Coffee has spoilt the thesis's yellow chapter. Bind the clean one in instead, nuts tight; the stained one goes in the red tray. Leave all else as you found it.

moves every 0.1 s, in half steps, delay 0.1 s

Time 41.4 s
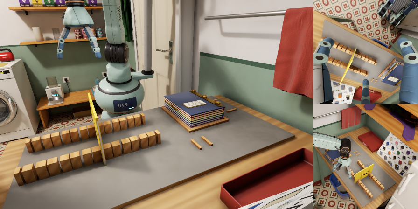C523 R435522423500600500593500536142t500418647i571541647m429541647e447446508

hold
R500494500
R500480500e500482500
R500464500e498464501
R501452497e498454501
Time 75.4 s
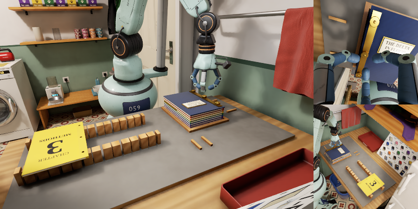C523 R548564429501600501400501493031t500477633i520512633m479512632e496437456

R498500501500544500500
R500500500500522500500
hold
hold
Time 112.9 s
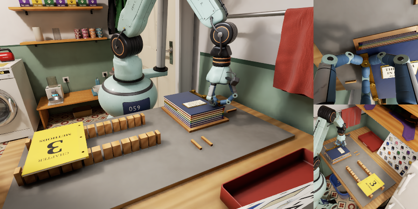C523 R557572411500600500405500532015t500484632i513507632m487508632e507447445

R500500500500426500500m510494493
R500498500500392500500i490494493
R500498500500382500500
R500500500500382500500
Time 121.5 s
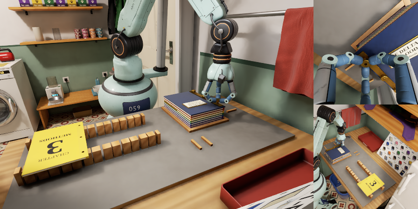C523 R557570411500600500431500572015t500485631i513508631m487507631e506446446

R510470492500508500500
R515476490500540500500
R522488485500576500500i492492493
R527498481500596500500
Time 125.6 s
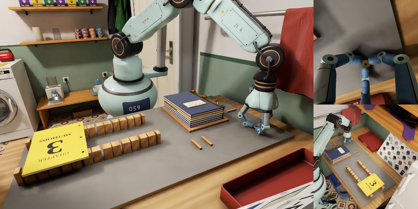C523 R585588390500600500582500443015t500485631i513507631m487507631e528476431

Rt500498500i502501500m498501500
Rt500496500i504502500m496502500
Rt500494500i505503500m495503500
Rt500493501i506503501m494504501
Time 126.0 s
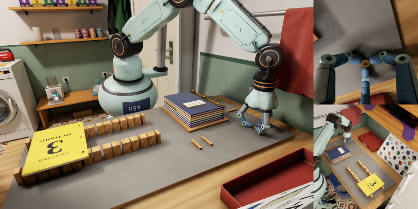C523 R585588390500600500582500443020t500482631i516509631m484508631e528475431

Ri504502501m496503501
Rm497502501
R500492500t500498501i501501501
R500474500i501501501m498501501
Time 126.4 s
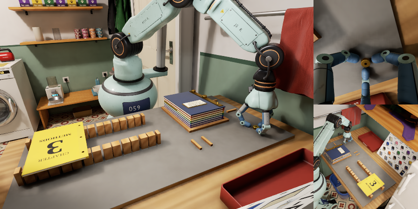C523 R585588390500600500582500443030t500476632i520511632m480511632e528475431

R502448499t500501500m500500501
R502422499
R495412504500506500500m501500500
R486414514500518500500
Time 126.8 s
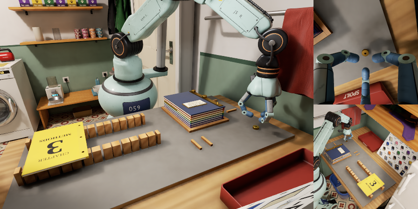C523 R585575390500600500582500442031t500476632i520512633m479512633e525470433

R473434534501542502500
R454468559501574502500
R441490573500596500500
R436498579502602499500
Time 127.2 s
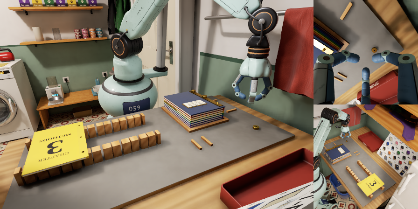C523 R578564399500600499552499414031t500477632i520512633m480512633e518457440

R436500579503604501500
R436500579503604501500
R437500581501604502500
R436498579501602502500
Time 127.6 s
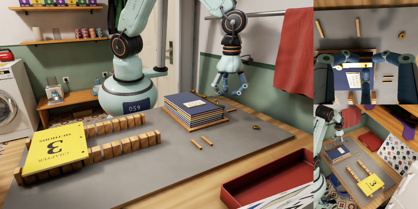C523 R564564417500600500476500403031t500477632i520512633m480512633e508446448

R436498579503604501500
R436500579503602501500
R438500578501600502500
R439500575500598500500
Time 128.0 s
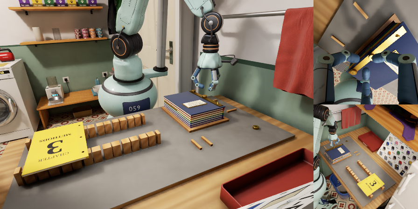C523 R551564435500600500415500447031t500477632i520512633m480512633e498438457

R450500563502582499500
R463500547503562501500
R480500525501538502500
R492500512
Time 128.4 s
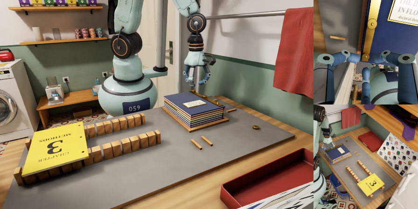C523 R541564447500600500400500498031t500477632i520512633m480512633e490433463

hold
hold
hold
R501514497
R501528497
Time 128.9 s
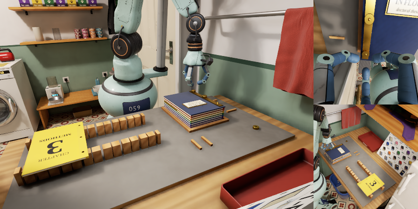C523 R541564448500600500400500502031t500477632i520512633m480512633e489433463

R502532499
R500528500
R500524500
R500520500
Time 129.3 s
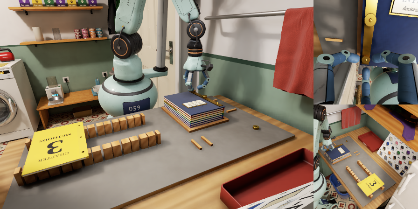C523 R541570447500600500400500502031t500477632i520512633m480512633e495435461

R500512500
hold
hold
Rt500505500i495497500m504497500
hold
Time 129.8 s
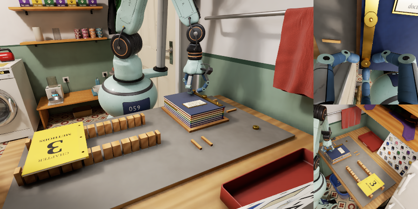C523 R541573447500600500400500502031t500477632i520512633m480512632e497436460

Rm504497500
Rt500503500i495497500m504498500
Rt500503500i500500499m504498500
Rt500503500i500500499m504498500
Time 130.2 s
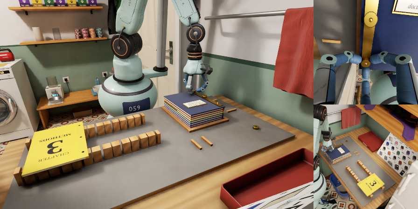C523 R541573447500600500400500502021t500482632i516509633m484509633e497436460

Rt500499499i498498498m501500499
Rt500506495i488493493m509495493
Rt500512491i481489486m516490486
Rt500510494i485492489m514491489
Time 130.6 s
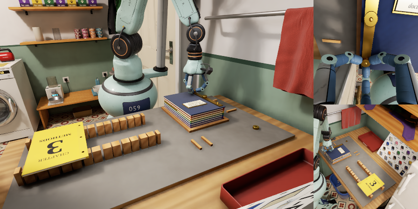C523 R541573448500600500400500502015t500484631i513507632m487508632e497436460

Rm514491489
Rt500511493i483491487m516490487
Rt500513492i481490485m518489485
Rt500515490i480489482m520488482
Rt500515489i479488481m521488481
R500498500500494500500
R500498500500454500500m521487481
R500498500500412500500
